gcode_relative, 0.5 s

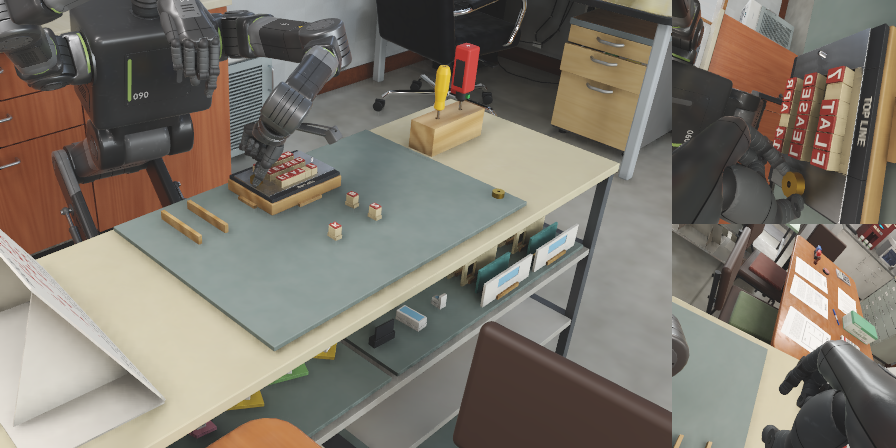R 609 -103 323, 0 0 -100, 100 0 0, 21, tips 15 22 124, 15 72 126, 6 43 74, -10 40 66, -22 39 60. L 504 51 68, -17 -31 -94, 88 -48 0, 11, tips 15 -28 124, 15 -65 126, 7 -45 62, -10 -43 56, -22 -42 51. Base. Camera 1717 -582 793, -71 48 -52, 54 84 4

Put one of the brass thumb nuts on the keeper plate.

T1 G91 G1 X0.1 Y-0.1 Z0.0 A0.0 B0.0 C0.0 S21.7
T2 G91 G1 X-0.7 Y0.4 Z16.9 A0.6 B0.0 C26.8 S16.4
T2 M100 (thumb) -0.2 4.1 0.3
T2 M100 (index) -0.2 -4.3 0.2
T2 M100 (middle) 0.1 0.8 4.3
T2 M100 (ring) 0.4 1.5 4.4
T2 M100 (little) -0.7 -0.8 2.4
